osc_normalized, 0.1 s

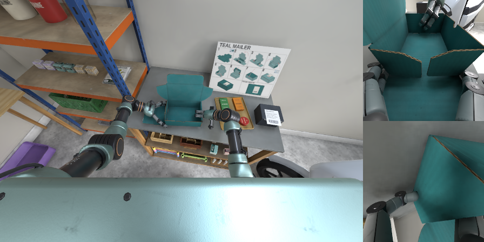R 559 -110 21, 54 51 -67, -28 86 43, 15, tips 0 -17 127, 12 17 129, -12 13 129. L 553 92 18, -2 -89 -45, -100 5 -5, 126, tips 0 81 141, 12 -79 142, -12 -77 144. Base. Head 0 60. Camera 113 1 688, 50 0 -86, 0 -100 0

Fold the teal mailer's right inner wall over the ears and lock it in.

[-0.001, -0.003, 0.033, 0.000, 0.000, 0.000, 1.00, 0.000, 0.000, 0.000, 0.000, 0.000, 0.000, 0.000, 0.000, 0.000, 0.000, 0.000, 0.000, 0.000, 0.000, 0.000, -1.00, 0.000, 0.000, 0.000, 0.000, -0.011, -0.002, 0.000, 0.006, 0.001, 0.000, 0.000, 0.000, 0.000, 0.000]
